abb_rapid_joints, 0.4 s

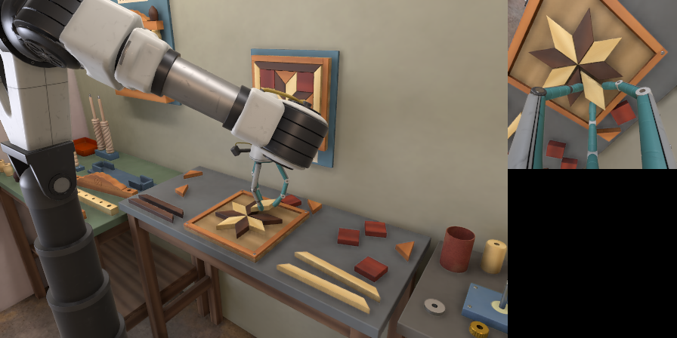R joints 45 51 -70 114 58 -86 52, 481 -228 50, 0 0 -100, 99 12 0, 41, tips 0 -26 199, 25 14 200, -22 13 199. Torso joints 495. Base. Camera -253 -787 563, 71 58 -40, 62 -78 -4
MoveAbsJ [45.0,50.5,-69.8,113.8,58.5,-86.5,52.2], vmax, fine, tool0;
g_MoveTo 40.6;
Set_thumb [0.0,-25.8,198.9];
Set_index [25.3,13.8,199.7];
Set_middle [-21.9,13.2,199.2];
Set_torso [495.1];
Set_base [0.0,0.0,0.0];

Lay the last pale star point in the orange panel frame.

MoveAbsJ [44.5,50.4,-70.0,113.4,57.9,-86.2,52.5], vmax, fine, tool0;
g_MoveTo 25.7;
Set_thumb [0.0,-22.0,198.0];
Set_index [16.5,8.8,197.5];
Set_middle [-15.9,12.8,198.1];
Set_base [0.0,-0.1,0.0];
